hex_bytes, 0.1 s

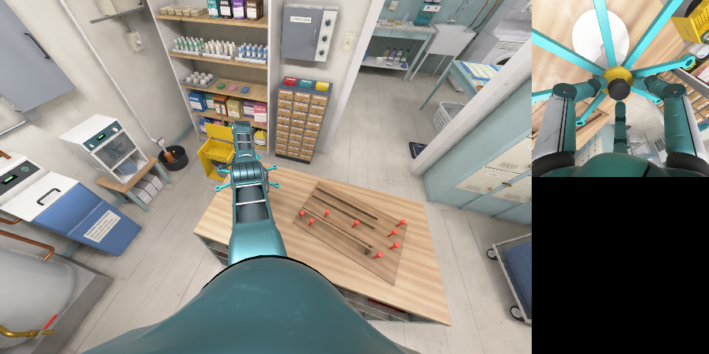R -91 654 546, 5 96 28, 19 -28 94, 44, tips 0 -30 153, 26 15 152, -27 15 152. Base. Head 3 52. Camera 1713, 0 79 62, 100 0 0

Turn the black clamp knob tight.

7FB8027FF8008B959CB3F800800800800800800800800800800800800800800
